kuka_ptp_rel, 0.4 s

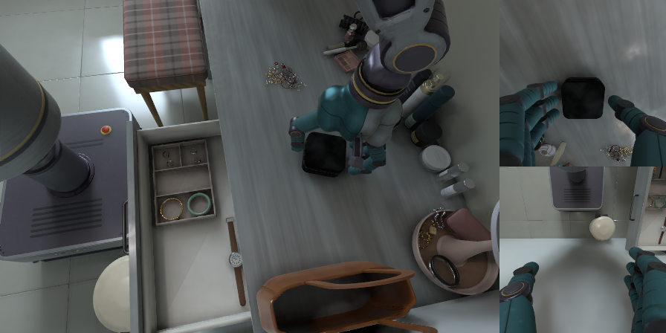R joints -36 29 -7 109 -17 53 -49, 550 56 1092, 0 0 -100, 0 100 0, 202, tips 0 -119 232, 37 116 235, 0 116 235, -37 116 235. L joints 61 39 -13 80 2 43 -2, 292 909 821, 0 -1 -100, -35 -94 1, 117, tips 0 75 232, 37 -70 235, 0 -70 235, -37 -70 235. Torso joints 105. Camera 551 634 1434, -37 11 -92, 18 98 5

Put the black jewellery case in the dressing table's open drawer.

R: PTP_REL {A1 0.04, A2 -0.06, A3 -0.01, A4 0.07, A5 0.00, A6 -0.04, A7 -0.03}
L: PTP_REL {A1 0.43, A2 2.04, A3 0.20, A4 -0.65, A5 0.36, A6 -1.42, A7 -0.24}
L: GRIP(96.7)
L: SET_thumb({thumb_x 0.0, thumb_y -9.5, thumb_z 0.0})
L: SET_index({index_x 0.0, index_y 7.1, index_z 0.0})
L: SET_middle({middle_x 0.0, middle_y 5.1, middle_z -0.5})
L: SET_ring({ring_x 0.0, ring_y 4.1, ring_z 0.0})
